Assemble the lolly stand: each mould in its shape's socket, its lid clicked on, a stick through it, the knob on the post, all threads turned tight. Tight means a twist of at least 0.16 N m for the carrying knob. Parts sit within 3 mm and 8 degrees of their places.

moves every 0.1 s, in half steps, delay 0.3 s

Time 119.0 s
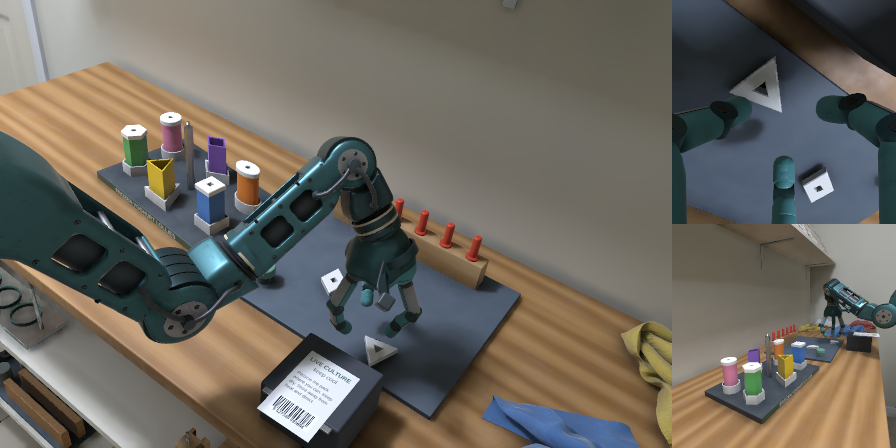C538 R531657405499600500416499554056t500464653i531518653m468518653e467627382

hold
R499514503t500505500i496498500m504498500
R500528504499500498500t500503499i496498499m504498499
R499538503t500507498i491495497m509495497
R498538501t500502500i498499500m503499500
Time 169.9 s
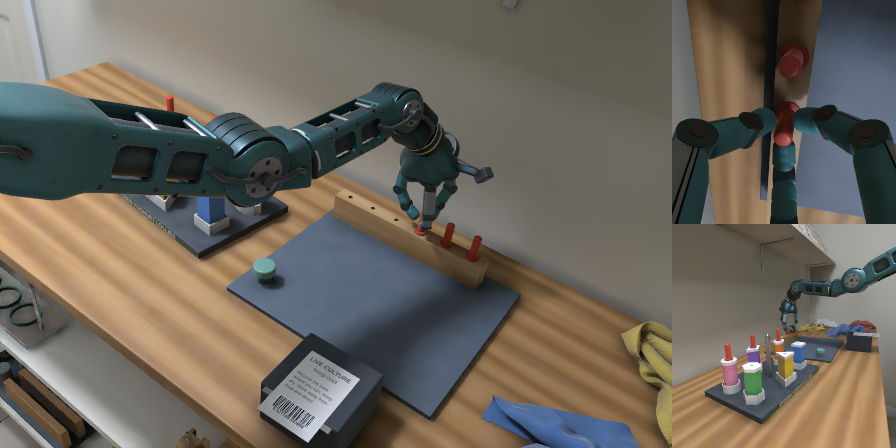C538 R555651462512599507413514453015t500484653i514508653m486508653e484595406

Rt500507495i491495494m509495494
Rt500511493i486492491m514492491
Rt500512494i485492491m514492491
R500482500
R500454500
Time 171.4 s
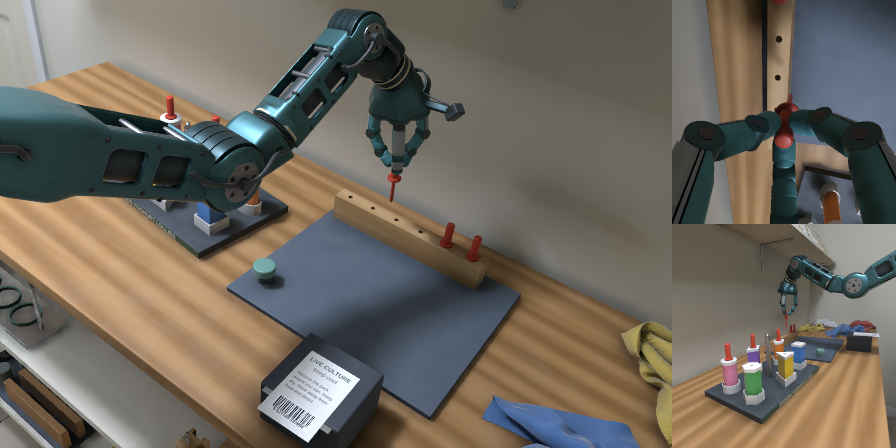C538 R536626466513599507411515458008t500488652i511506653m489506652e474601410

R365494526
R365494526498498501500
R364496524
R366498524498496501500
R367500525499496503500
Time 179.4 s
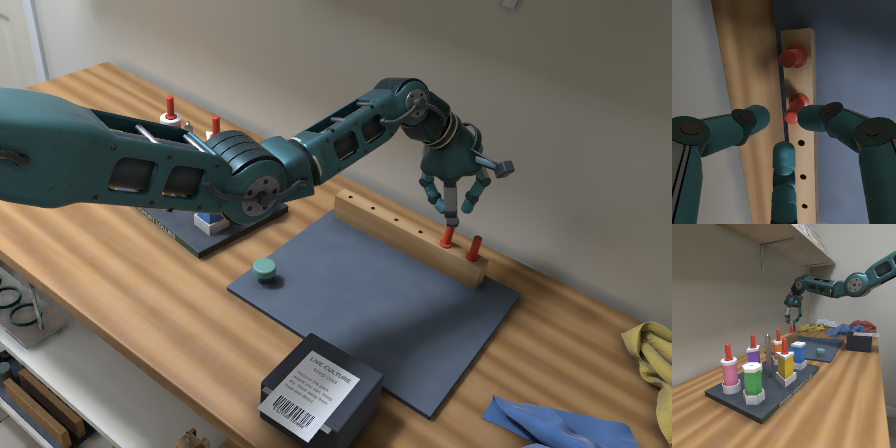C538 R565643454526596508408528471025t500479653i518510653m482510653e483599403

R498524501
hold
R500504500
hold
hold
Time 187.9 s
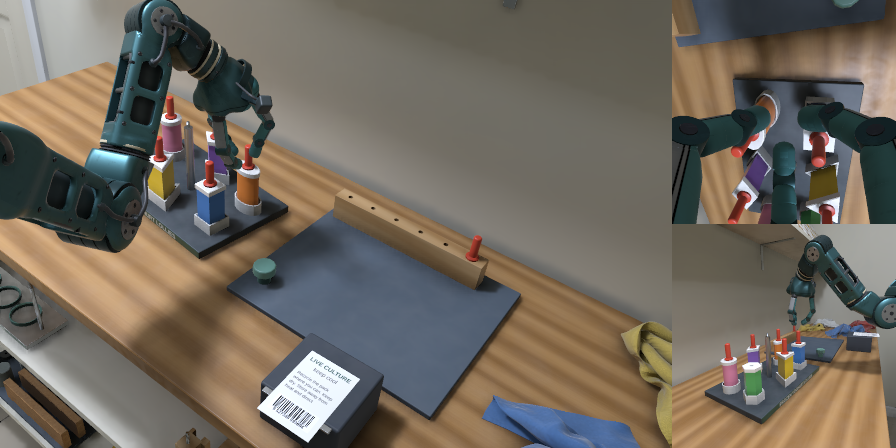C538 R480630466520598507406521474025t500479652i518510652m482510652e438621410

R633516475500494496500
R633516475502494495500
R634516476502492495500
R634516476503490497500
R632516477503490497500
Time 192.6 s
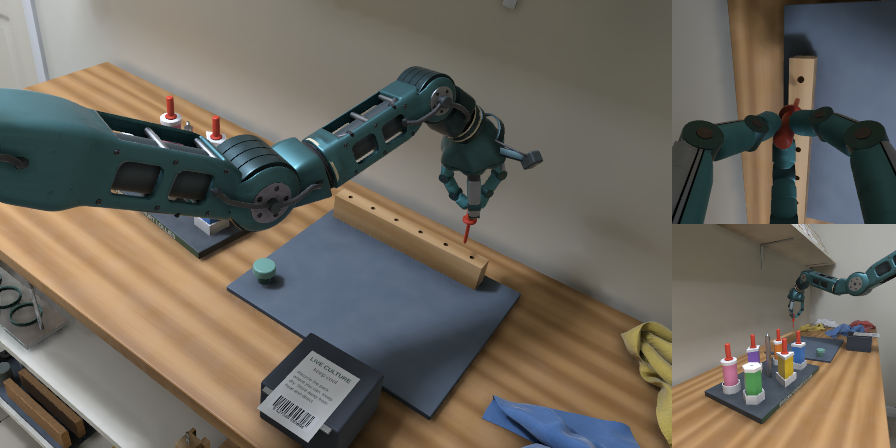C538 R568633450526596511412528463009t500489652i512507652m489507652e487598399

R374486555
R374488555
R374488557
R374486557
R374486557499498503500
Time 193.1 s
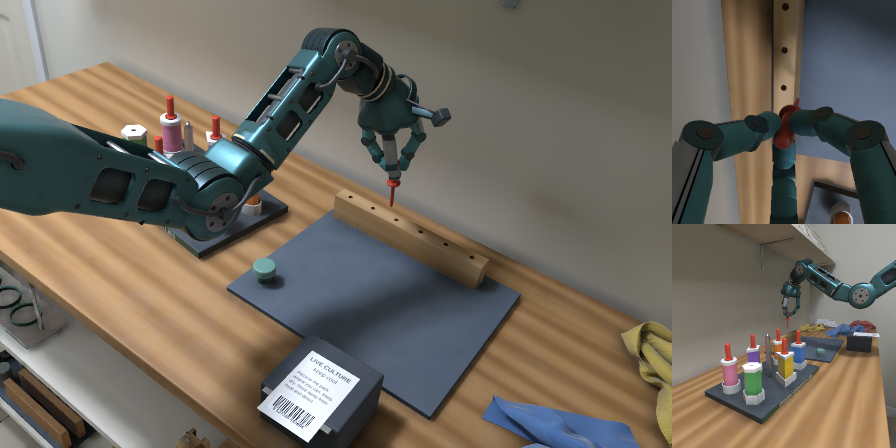C538 R536628465527596511412529462009t500489652i512507652m489507652e471609406

R374488555
R374486555
R375486554500500500500
R375488554
R374494555500498500500
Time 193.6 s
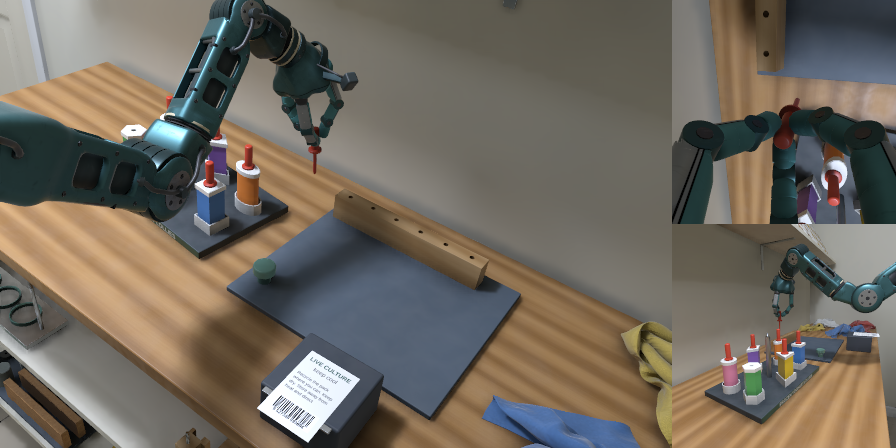C538 R503624480526596511412528461009t500489652i512507652m489507652e453611415

R374498555
R375498553499498503500
R375496553501498502500
R374496551500498500500
R372498543500498500500
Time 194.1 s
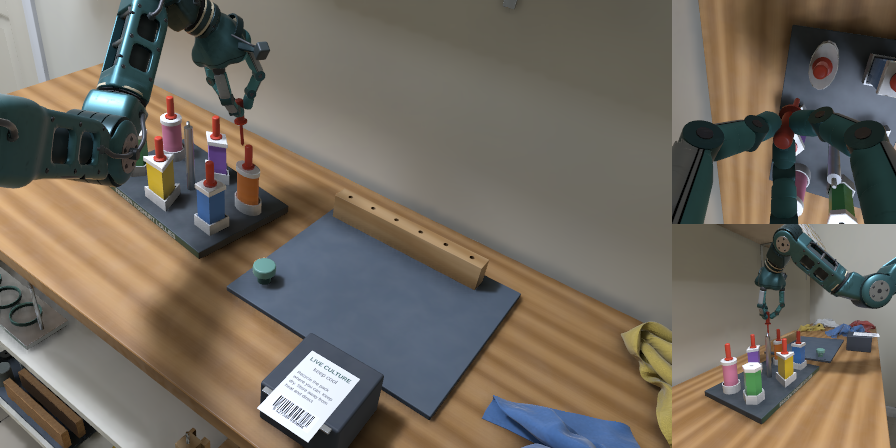C538 R470622495526596512413528460009t500489652i512507652m489507652e435606424

R374500531500496500500
R377506519
R394510512501496502500
R418512507501494502500
R456510504
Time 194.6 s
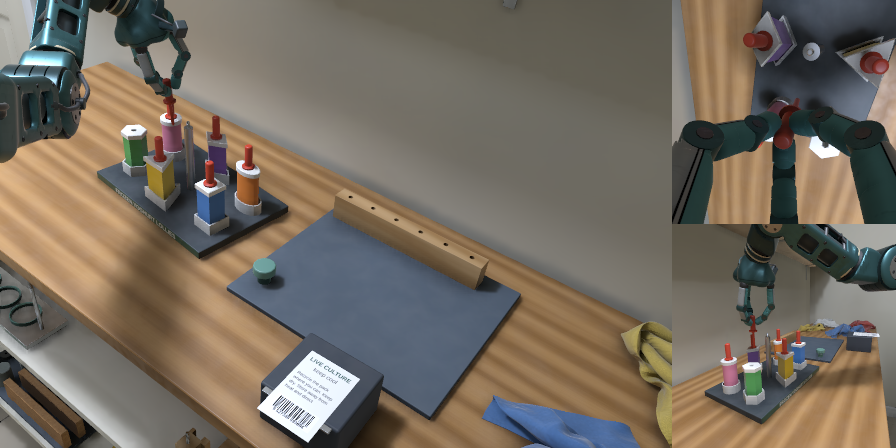C538 R436622507526596512414528458009t500489652i512507652m489507652e417595431

R486504502
hold
R502500499
hold
R502504499498500505500
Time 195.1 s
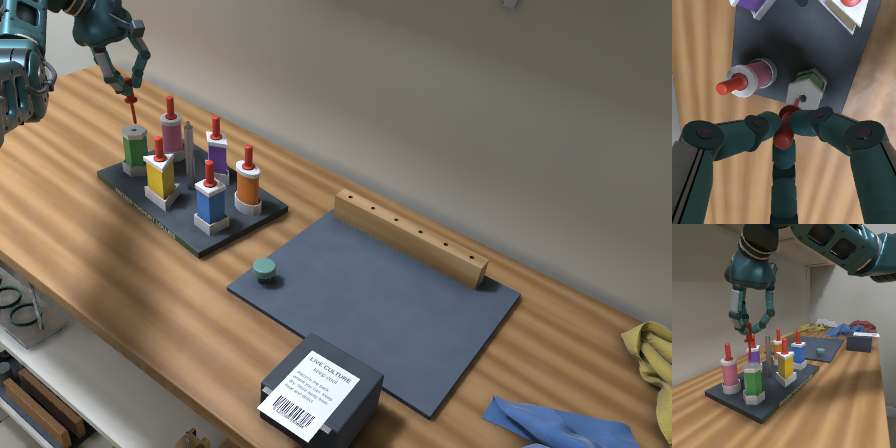C538 R422624509525596513415528456009t500489652i512507652m489507652e407591431

R502510499494500511500
R504512498
R502514499
R500514500501500502500i487493493m514493492
R498518501
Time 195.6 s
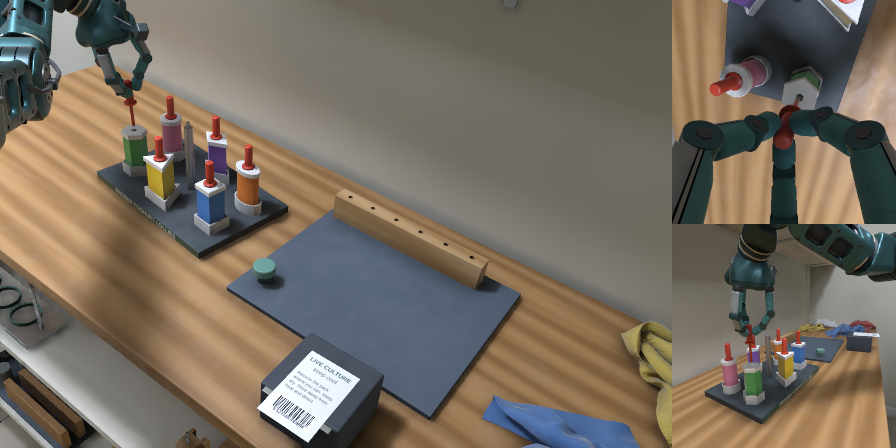C538 R422626508520597510414523455009t500489652i512507652m489507652e409590432

R500528500
R500540500
R500542500
R500538500
R500530500
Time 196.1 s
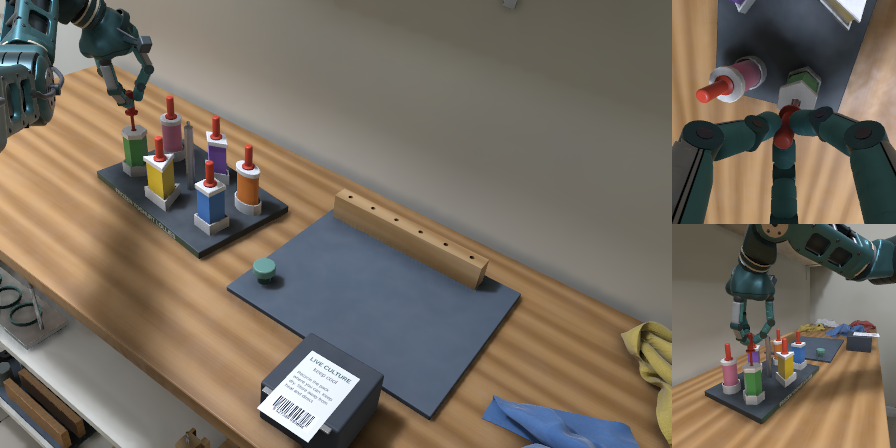C538 R422632508519598510413522455009t500489652i512507652m489507652e409592431

R499518498
R500508500
R500502500
hold
hold
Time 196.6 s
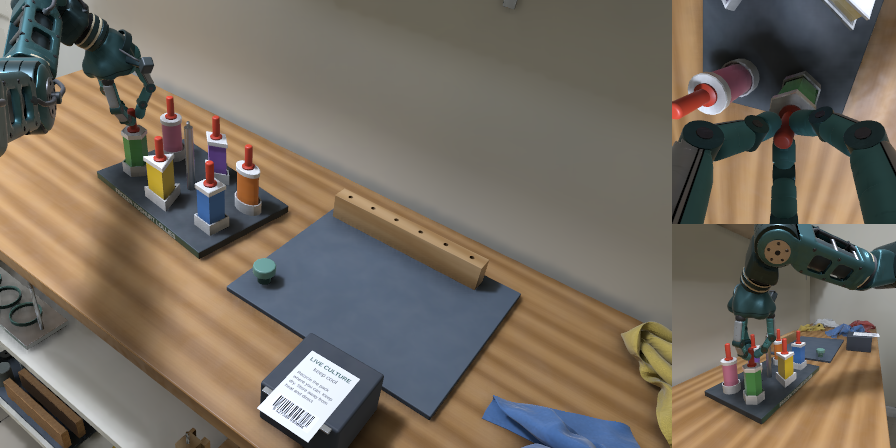C538 R422639508519598511413522455009t500489652i512507652m489507652e410594430

Rt500506497i490495495m511495494
Rt500502499i497498498m504498498
Rt500499500i501500500m499500500
Rt500499500i501501500m499501500
Rt500498500i501501500m498501500
Rt500498500i502501500m498501500
Rt500494500i505503500m495503500
Rt500488500i510506500m491505500
Rt500484500i514508500m487508500
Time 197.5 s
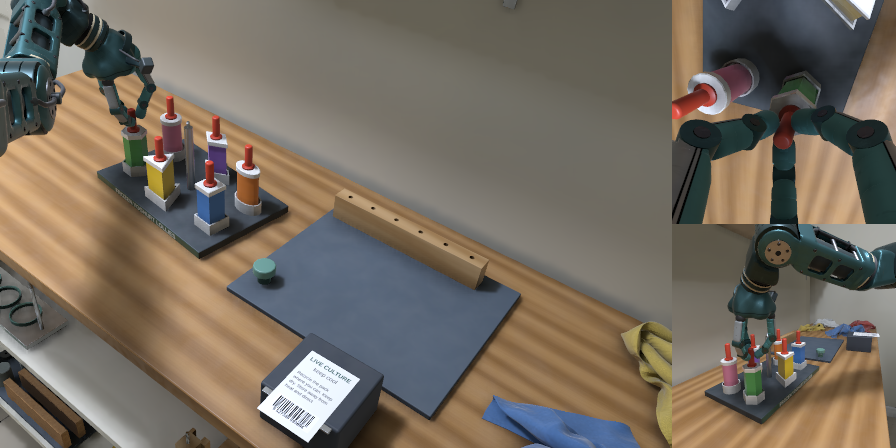C538 R422639508519598511413522455013t500486652i513508652m487508652e410594430

Rt500487500i511506500
hold
hold
R500496500m498501500
R500474500
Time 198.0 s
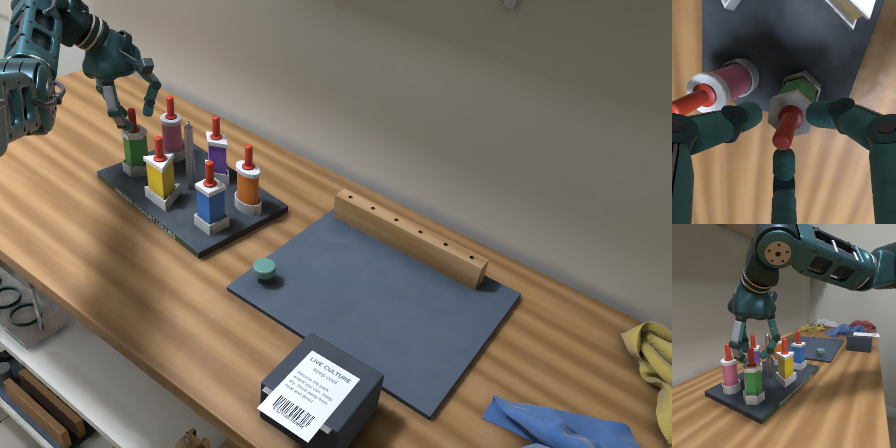C538 R422640508519598511413522455042t500470652i526515652m475514652e410594430

R502452499
R512442484497496503500
R529448466495492509500
R551464441490490513500
R569480422488488516500
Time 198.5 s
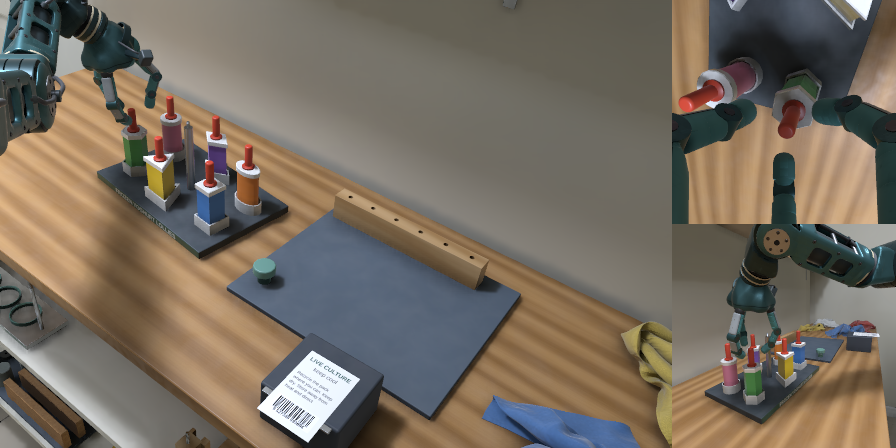C538 R422634508519598511413522455048t500468652i528516652m472516652e410593431

R574496420486488517500
R571508428488492516500
R561516445490496511500
R549520461492500508500
R526514480
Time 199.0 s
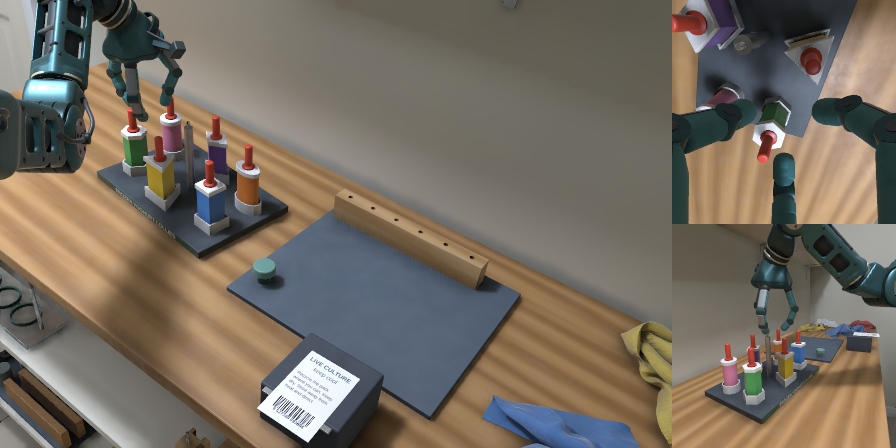C538 R435626493507600505416508446049t500468652i528516652m471516652e420606425

R508506494
hold
R500500500
hold
R500502500
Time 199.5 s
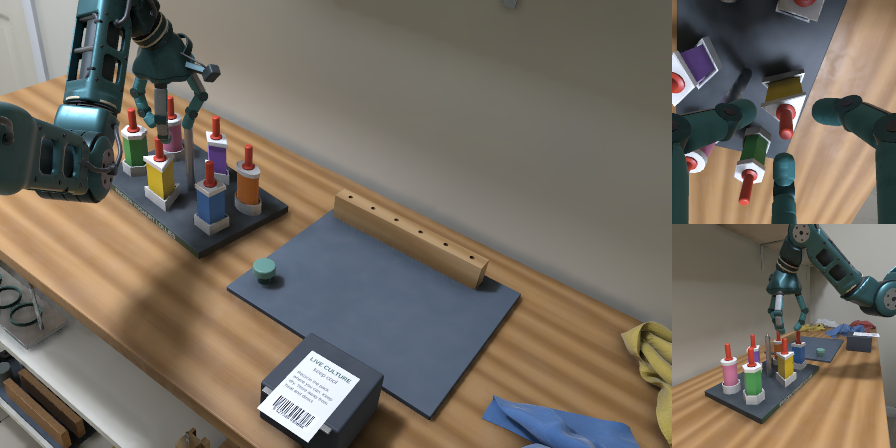C538 R444630483500600500417500445049t500468652i528516652m471516652e428611421

Re500496496
Re499490492
Re500486489
Re499484487
Re501482487
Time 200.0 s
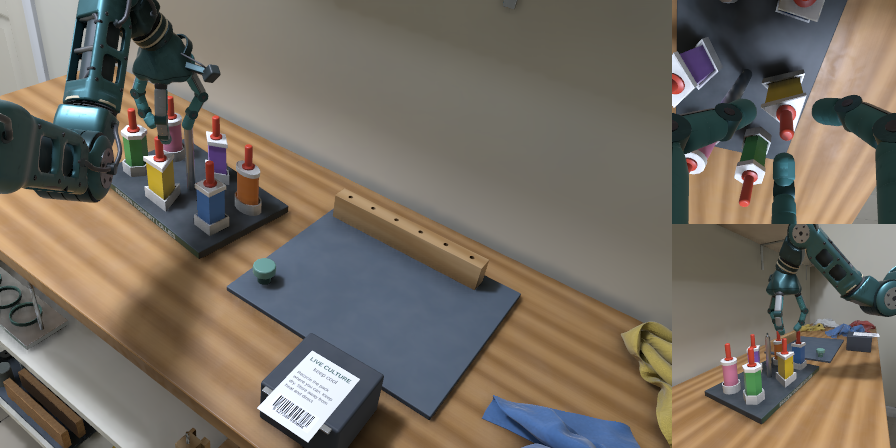C538 R444630484500600500417500445049t500468652i528516652m471516652e428611421

Re500480485
Re500478485
Re500476485
Re500476485
Re500474485
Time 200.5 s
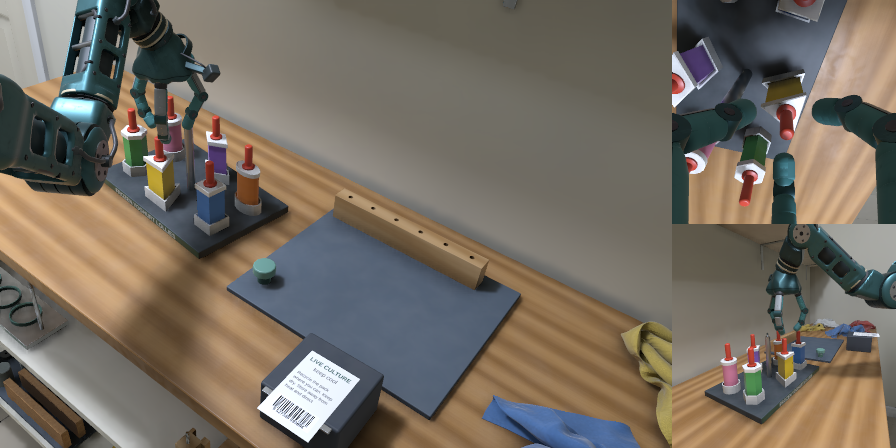C538 R444630484500600500417500445049t500468652i528516652m471516652e428606418

Re500472485
Re501472487
Re500478489
Re500482491
R500498500
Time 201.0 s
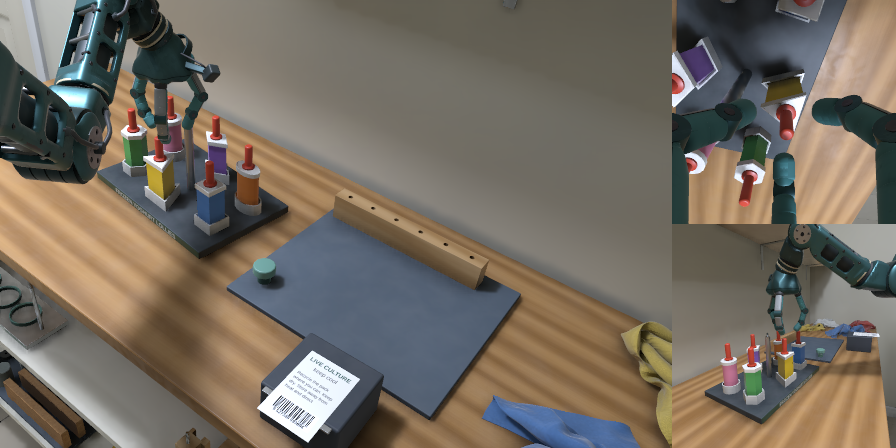C538 R444630484500600500417500445049t500468652i528516652m471516652e428599414

Re500492496
hold
hold
hold
hold
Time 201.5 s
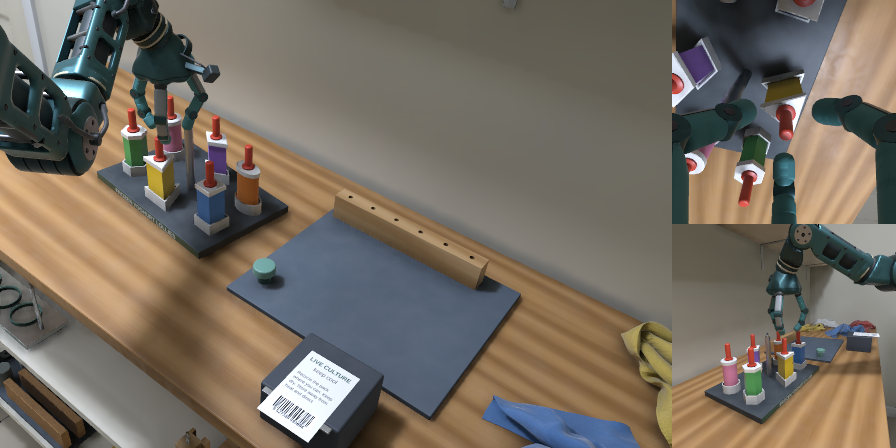C538 R444630483500600500417500445049t500468652i528516652m471516652e428595412

R523492477
R545486454
R568490431
R581498416500496500500
R587518405500492500500
R585536406498490501500
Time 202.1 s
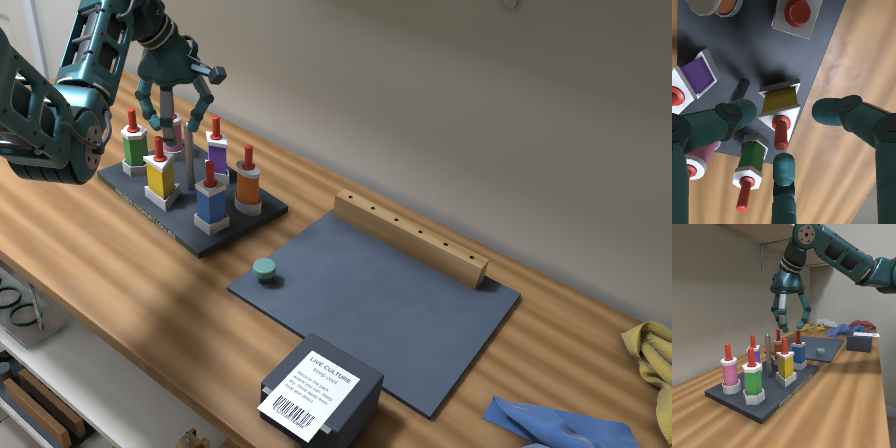C538 R449628479500600500417500445049t500468652i528516652m471516652e430597409

R584556413498490501500
R583570420500492500500
R580576428
R576574434
R564562446
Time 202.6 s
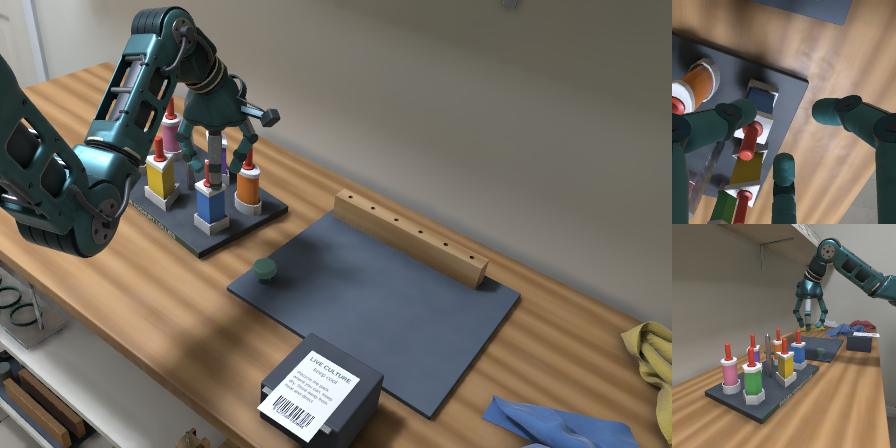C538 R471635455500600500420500439049t500468652i528516652m471516652e438608390

R550548459499502498500
R527526477
hold
R500502500
hold
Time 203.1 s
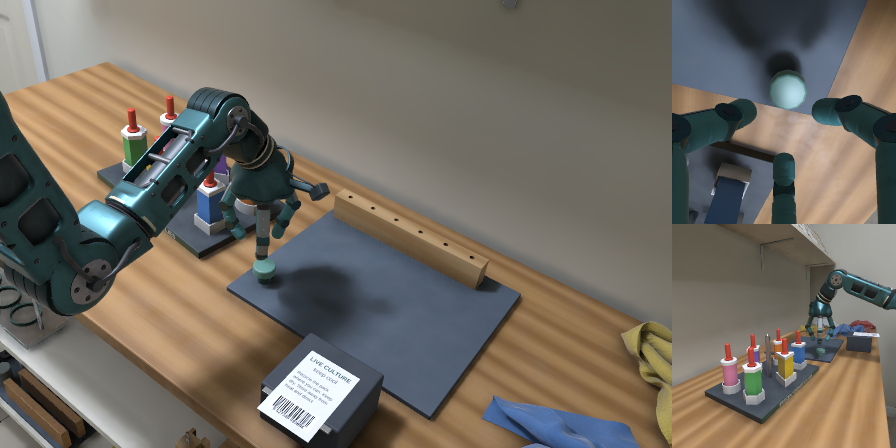C538 R488652439499600500421500438049t500468652i528516652m471516652e440613375

R500502500500502500500
R500516500
R500532500
R500540500
R500538500
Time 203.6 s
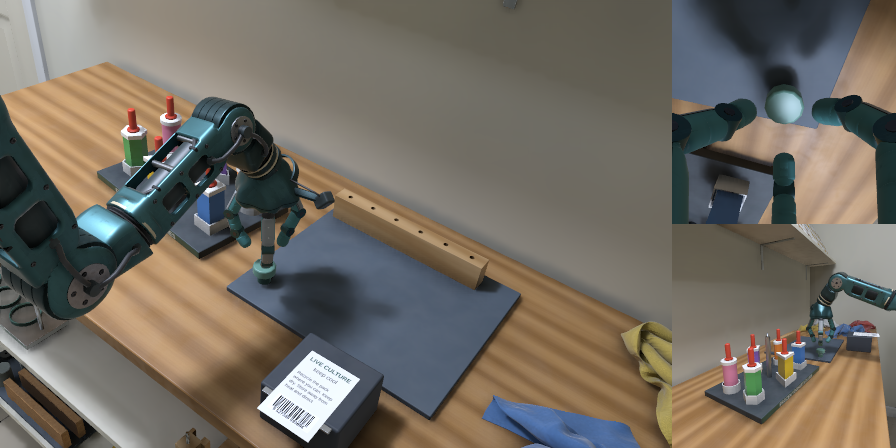C538 R490654438500600500421500439049t500468652i528516652m471516652e440613375

R500532500
R500522500
R500512500
hold
hold
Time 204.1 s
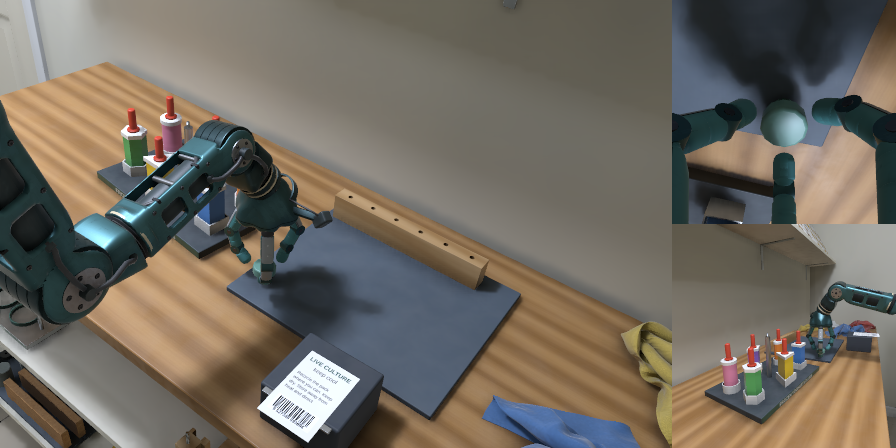C538 R490663438500600500421500439049t500468652i528516652m471516652e439614373

hold
Rt500505500i496498500m505497500
Rt500510500i491495500m509495500
Rt500511500i490494500m510494500
Rt500501499i498499499m503499499
Rt500504498i494496497m506496497
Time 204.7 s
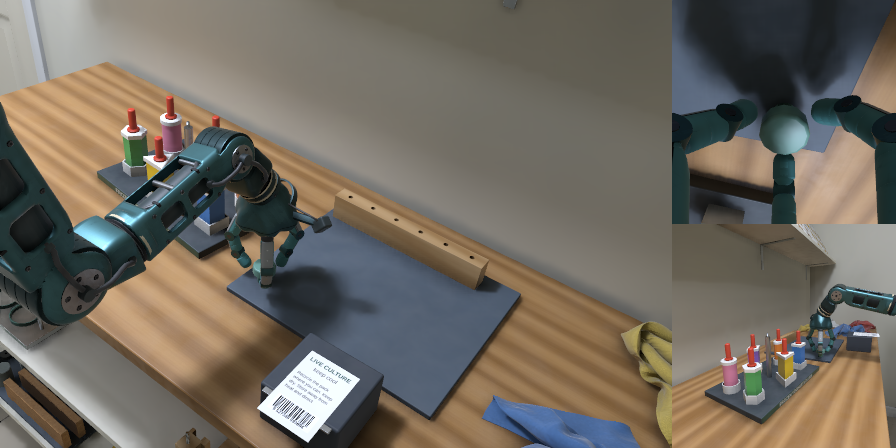C538 R490664438500600500420500439044t500470652i527515652m473515652e439614373

Rt500509495i488493493m512493493
Rt500508498i490494496m510494496
Rm509495496
R499484503t500506498
R496460506
